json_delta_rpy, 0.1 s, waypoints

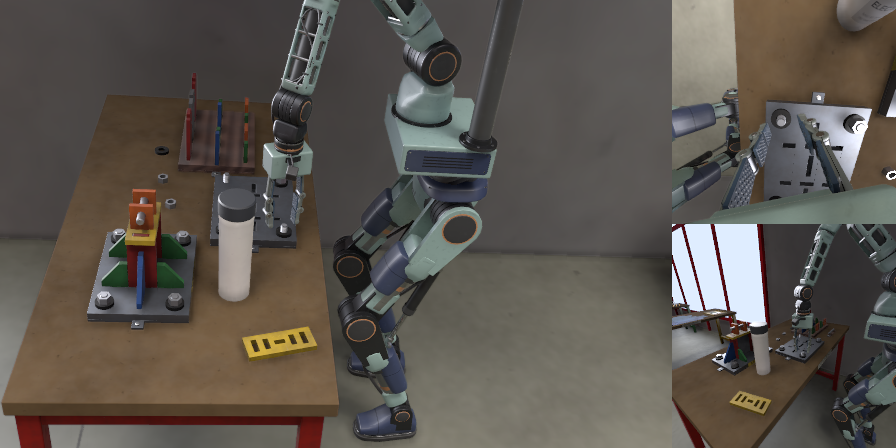R 362 210 815, 1 -1 -100, 94 34 0, 49. Base. Camera 456 1716 1839, -12 -82 -56, -99 8 10

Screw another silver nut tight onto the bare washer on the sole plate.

{"arm": {"position": {"x": 33.4, "y": -15.8, "z": 11.2}, "rotation": {"roll": 0.6, "pitch": -0.1, "yaw": 0.6}, "grip": 0.31}, "base": {"forward": -0.2, "left": -0.5, "turn_left": 0.0}}
